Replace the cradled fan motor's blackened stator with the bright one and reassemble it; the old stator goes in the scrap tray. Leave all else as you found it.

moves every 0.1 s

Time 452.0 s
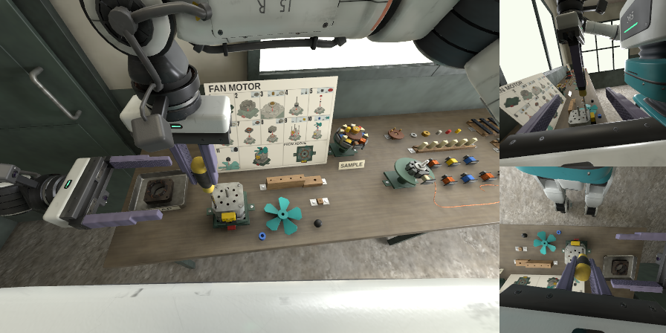C554 R473580300500600500401500511028e548512303 L453581297599506511511500401112e359539231 E499554

R499503501500551501500
R499503501500533501500
hold
R499503501500506500500
hold
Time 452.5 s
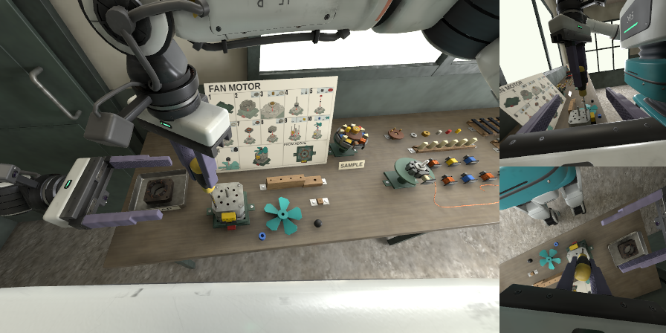C554 R473580300501600500411501546028e548509302 L453581297599506511511500401112e359539231 E499554

hold
R499496501500497501500
R499490501500487501500
R499490500501470501500
R500495499501455500500
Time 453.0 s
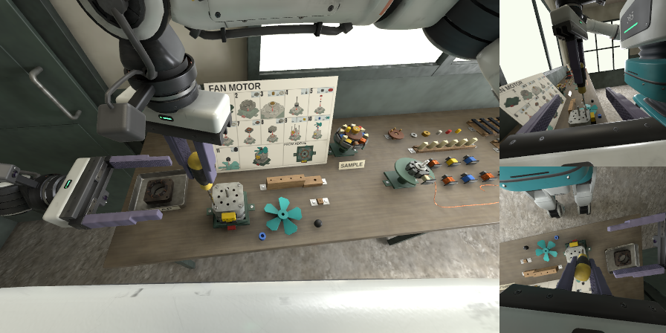C554 R473577300500600501401500515028e548509302 L454581297599506511511500401112e359539231 E499554

R501499500500449500500
R501499500500448500500
R501499500500448500500
R500499500500448500500
R500499500500447500500
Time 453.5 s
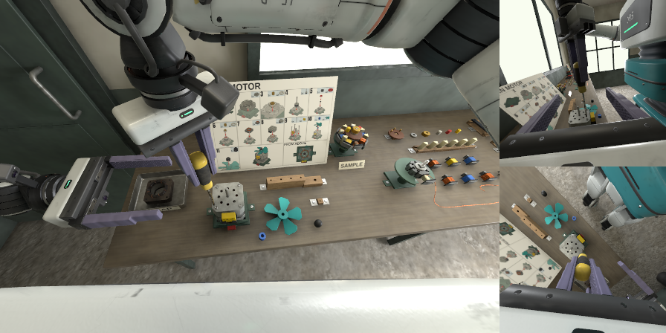C554 R473576300500600500434500425028e548515304 L453581297599506511511500401112e359539231 E499554

R500499500500447500500
R500499500500448500500
R500499500500448500500
R500499501501447500500
R500499501501447500500 L502500500500500500471
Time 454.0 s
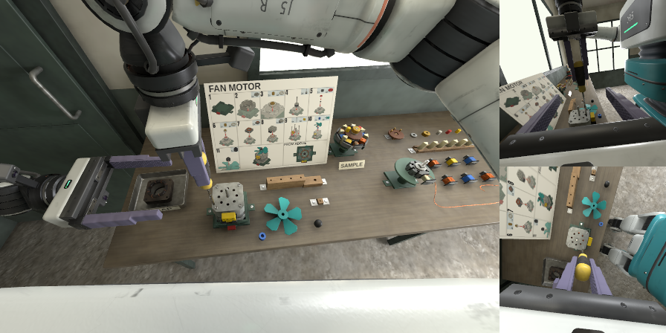C554 R473576300500600500528501404028e548519305 L454581297599506511512500401112e359539231 E499554

R501499500500447500500 L511501501
R500499500500447500500 L521501503500500500460
R500499501500448499500 L530502504500500500460
R500499500500448499500e499496499 L534502505501500500460
R499498500500447500500e502493499 L531502504501500500460
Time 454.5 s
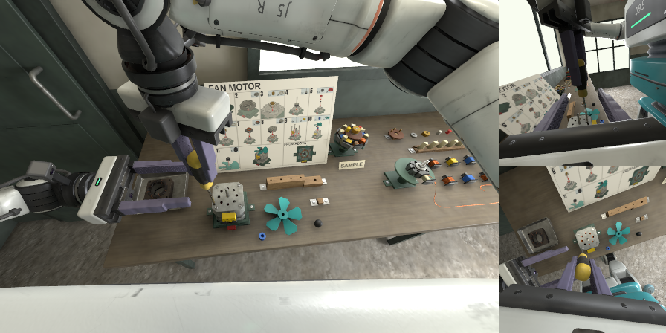C554 R473575300500600500593500463028e547521305 L466582299599506511511500401074e360544237 E499554

R500498500500451500500 L525502503500500500474
R500500500500470500500 L519502503
R500500500500490500500 L514501502e502503510
L507500501
R500499500500500500500 L502500500
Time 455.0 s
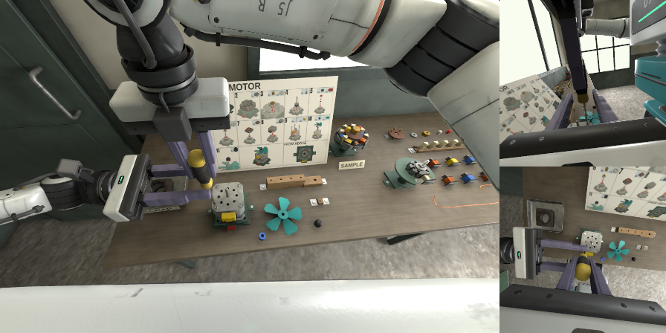C554 R473575300500600500600500509028e547521305 L476582300599506511511500401048e361547244 E499554

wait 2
L500500500500500500460
L500500500500500500460
L500500500500500500460
hold
R500500500 L500500500500500500460
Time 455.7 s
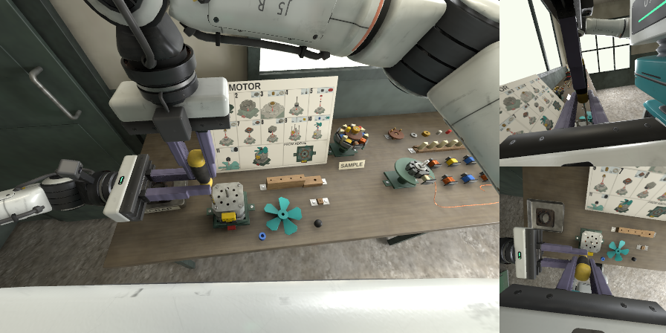C554 R473575300500600500600500509028e547521305 L476582300599506511511500401026e361547244 E499554

L500500500500500500490
L500500500500500500490
L500500500500500500490
hold
hold
hold
hold
hold
R500500500500500500517
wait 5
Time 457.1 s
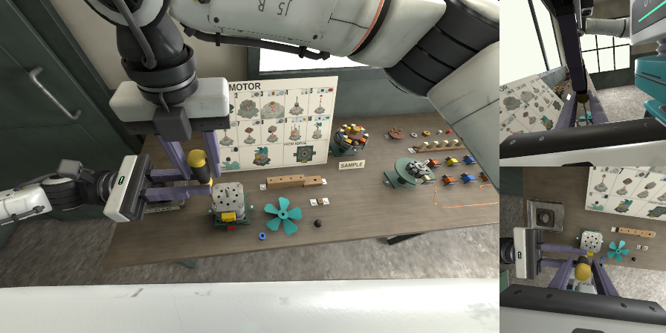C554 R473575300500600500600500509045e547521305 L476582300599506511511500401026e361547244 E499554

R500493500e501494499
R500481500e501478495
R501468500e502469492
R504457499e503465489
R515464493e514469490 L492499499
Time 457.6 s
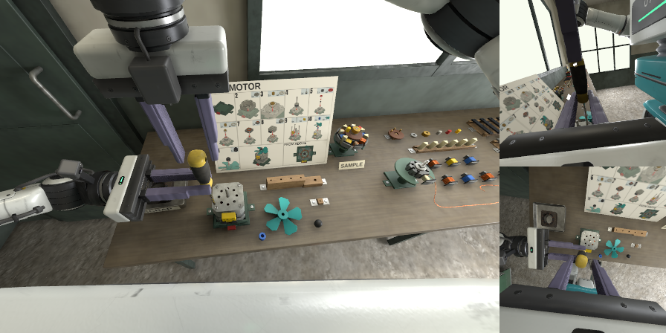C554 R474562300500600500600500509045e548509302 L476582300599506511511500401026e361547244 E499554

R532484485e532484496 L479500498
R543503481e542500501 L465500498
R544516482e543509502 L455501497500500501500
R537528485e536515502 L453504499499500508500
R527540488e527520503 L457508503498501519500
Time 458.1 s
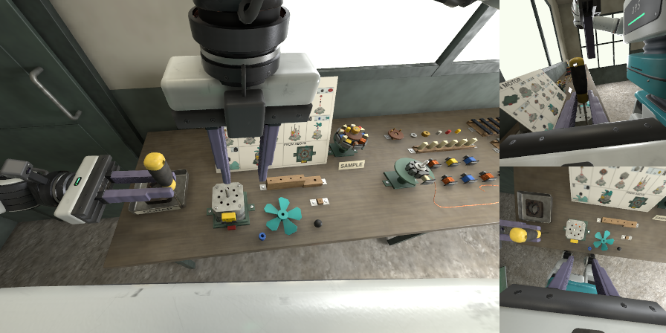C554 R494564292499600501600501509045e568508301 L456583299599511512512500401026e359540233 E499554

R518547492 L467512508497501527500
R511550495 L477513511496500530500
R508551497500500500497 L485513513496499531500
R507551497 L488513515497498531500
R506551497 L488512517496494530500
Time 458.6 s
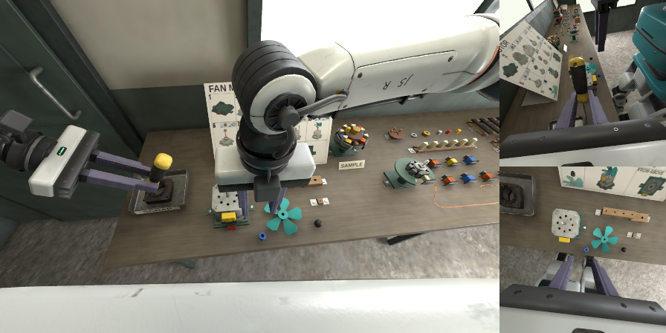C554 R501594289500600500600500509045e575523304 L443590306574566509513500401026e359537232 E499554

R505551498 L487511520495489528500
R505551498 L487510523495484525500
R506550497e502525501 L488508526495478521500
R506543497 L489507526494474516500
R504532499 L491506525494472512500
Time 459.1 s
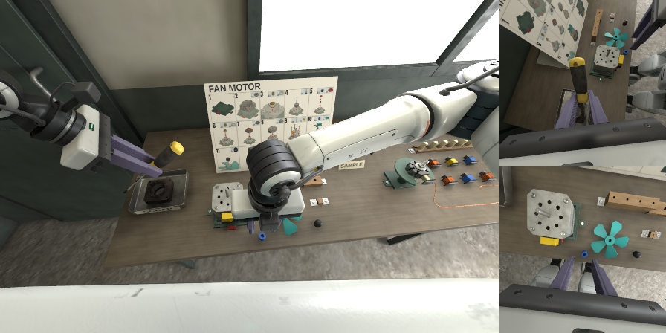C554 R504621287500600500600500509042e576538305 L437595319536591520549500413026e362540248 E499554

R502520499 L492505524495471508500
L492504523496470506500
R500501500 L493504522496469504500e511499525
L494503522496469503500e511498524
L493503522496469502500
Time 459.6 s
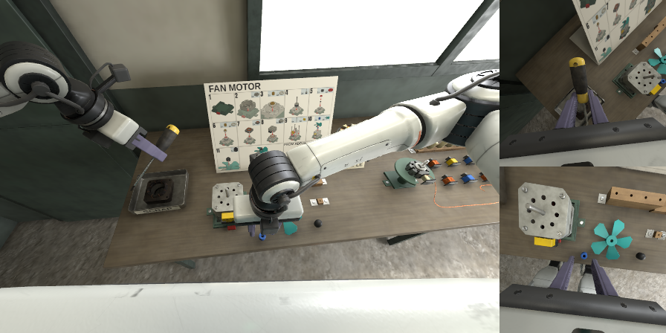C554 R504624287500600500600500509042e576541305 L433597332514596526589500454026e367540263 E499554

L494504521496469501500
L494504521497469501500
L494503521497469501500
L495502520496469500500
L495502519496470500500
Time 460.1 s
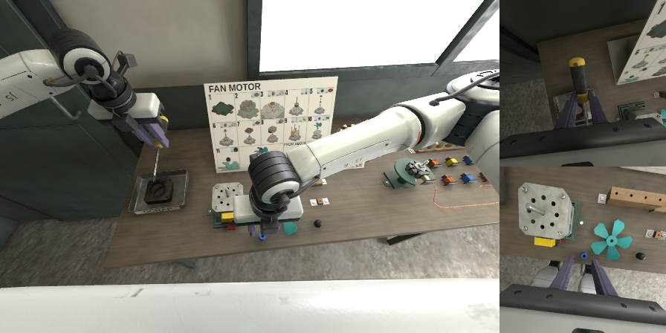C554 R504624287500600500600500509042e576541305 L429600343498598521599499511026e376541276 E499554

L495503520496470500500
L496503520496470499500
L496503519497470498500e518496518
L496503519497469498500e518498516
L496503520497469498500e520502516
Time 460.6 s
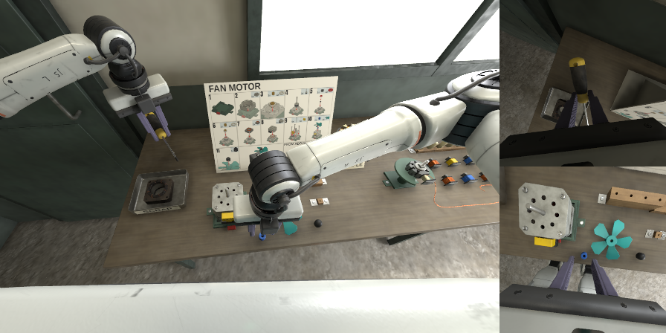C554 R504624287500600500600500509042e576541305 L427601353492599511580500560026e387541287 E499554

L497503520497470497500e520501515
L498503520498470497500
L498502520499470497500
L497502520499470496500
L497502521499470496500
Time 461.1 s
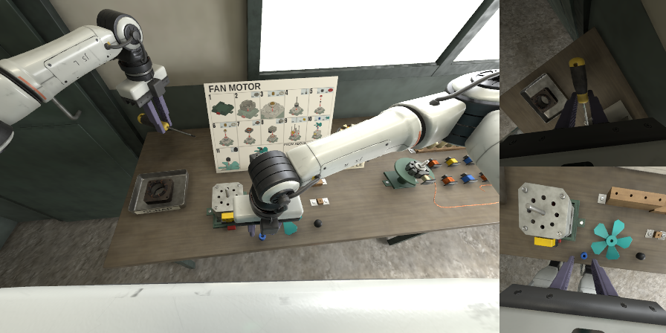C554 R504624287500600500600500509042e576541305 L425603365496600501527500596026e398542295 E499554

L498507520500471497500
L498515519501473499500
L498528514501480499500
L499542507501491498500
L500551502500498498500
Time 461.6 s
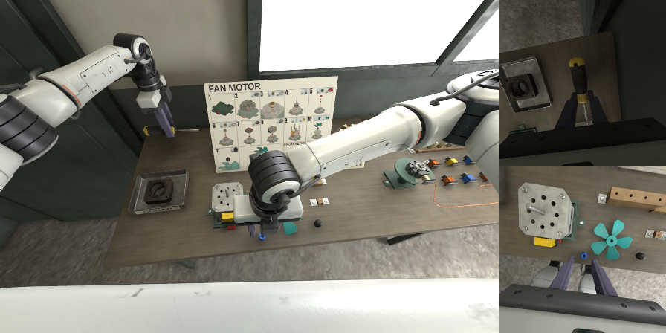C554 R504624287500600500600500509042e576541305 L425618372500600500492500600026e408546299 E499554

L500553500
L500541500
L500519500
hold
hold
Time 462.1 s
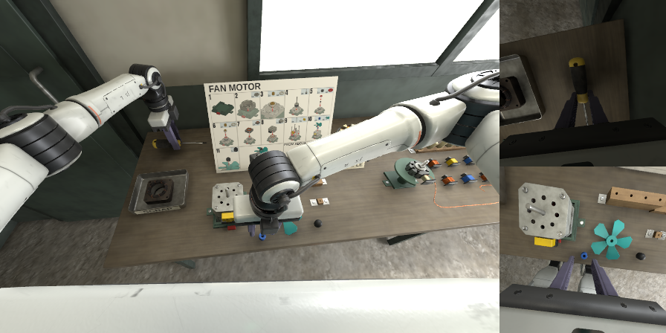C554 R504624287500600500600500509042e576541305 L425632372500600500492500600026e412554299 E499554

hold
hold
L500510500
L500520500
L501519500
L500511500
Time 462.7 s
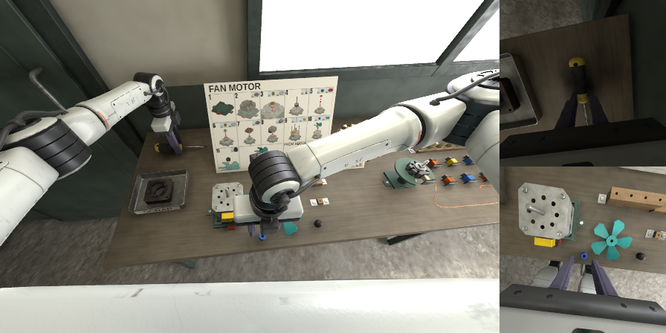C554 R504624287500600500600500509042e576541305 L425638372500600499492501600026e415556299 E499554

L500505501
hold
hold
R502512500500499500492 L500500500500500500512
R503523501
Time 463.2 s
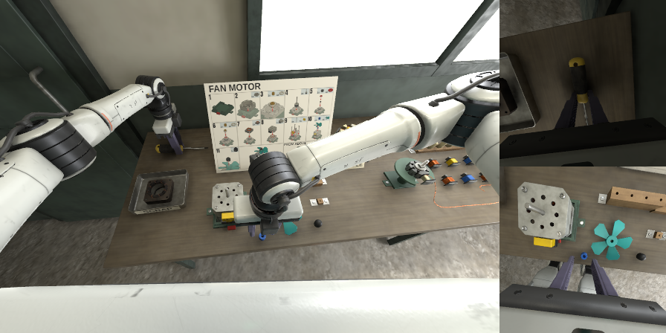C554 R505626287500600500600500510042e576542305 L425640372500600500492500600026e417557299 E499554

R502527500
R501527500
R500522500
R500515500
R500508500
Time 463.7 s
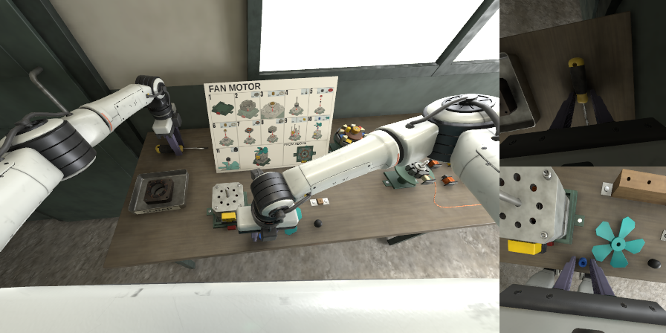C554 R505639287500600500599500510034e575549304 L425640372500600500492500600038e416557299 E499554

R500503500500501500478 L500497500
L500485500
L500471500
L500458500
L500449500
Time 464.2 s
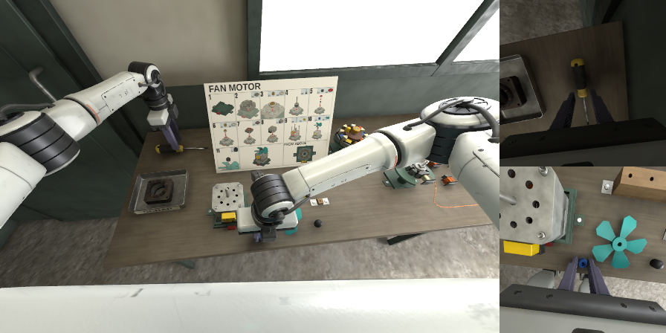C554 R505640287500600500600500509019e575550304 L425628372500600500492500600038e411552299 E499554

L500446500
L500448499
L500458499
L500471499
L500485500
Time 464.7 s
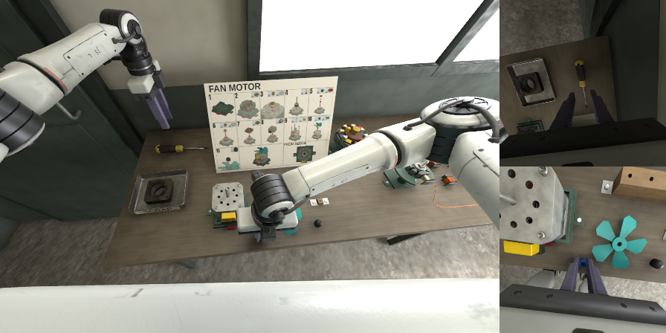C554 R505640287500600500600500509019e575550304 L425604372500600500492500600038e407540299 E499554

hold
hold
hold
hold
R500486500
R499471501
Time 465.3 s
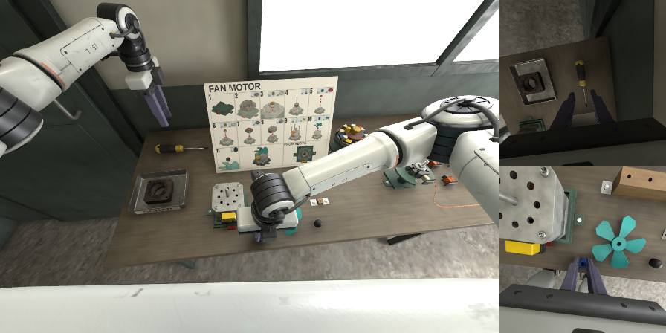C554 R505637287500600501600500509019e576548304 L425602372500600500492500600038e408540299 E499554

R498460502
R496453504
R493449505
R490450508
R483455514
